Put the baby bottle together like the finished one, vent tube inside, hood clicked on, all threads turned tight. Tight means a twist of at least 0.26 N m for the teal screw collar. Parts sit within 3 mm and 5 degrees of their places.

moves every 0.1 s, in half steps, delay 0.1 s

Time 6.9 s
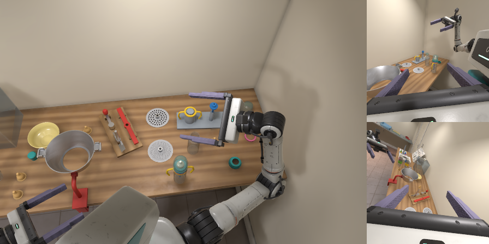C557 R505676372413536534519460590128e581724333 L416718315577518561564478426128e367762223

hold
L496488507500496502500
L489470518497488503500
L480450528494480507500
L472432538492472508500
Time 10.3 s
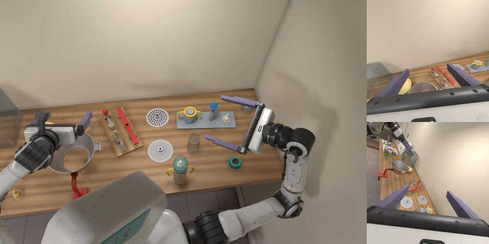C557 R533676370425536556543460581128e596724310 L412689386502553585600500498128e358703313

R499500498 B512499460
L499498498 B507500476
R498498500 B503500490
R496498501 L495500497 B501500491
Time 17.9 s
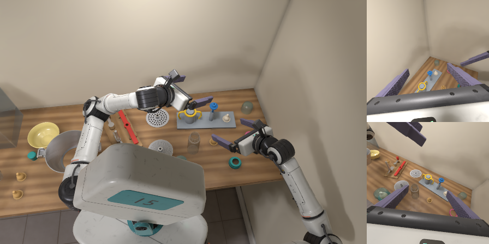C557 R547717385457561566584500554128e606709280 L516689412560553560571500430128e424703394

R489510518498498500460 L476502514500494500500
R476522537497498497460 L450506533500486500500
R463534555495500497460 L425510551500480500500
R458542566495502497500 L410512560500478500500
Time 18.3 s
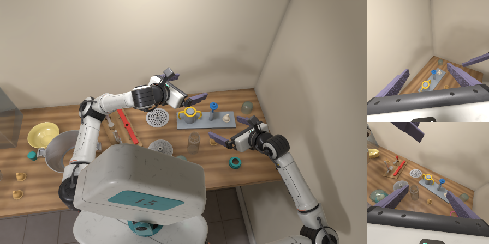C557 R542722393457564564584500555113e604710289 L506690418554553566577500437128e417704394

R455544571495502497466 L406514561500476500500
R455544573495500495500 L406512561500476500500
R455546573495500495500 L414512554500478502500
R455546573495500497500 L428508546500480502500
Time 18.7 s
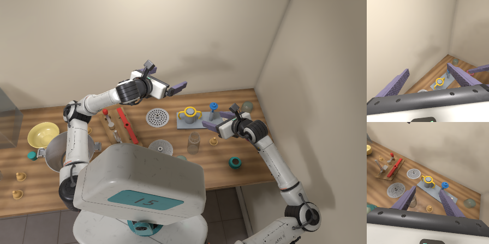C557 R532732409460568561584500555079e595712306 L486693431542553574587500451128e402707391

R456546574495502497500 L450506533500486500500
R456546574495502495500 L470504519500492500500
R455544573495500495500 L485502509500496500500
R457544570495500497500
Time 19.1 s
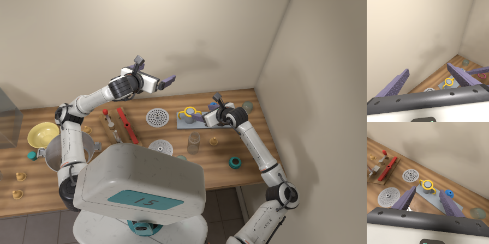C557 R522742425462572558583500555079e581712322 L478694436536553577591500457128e398708390

R467544558497502497500
R475542543499502498500
R485532527
R493522513
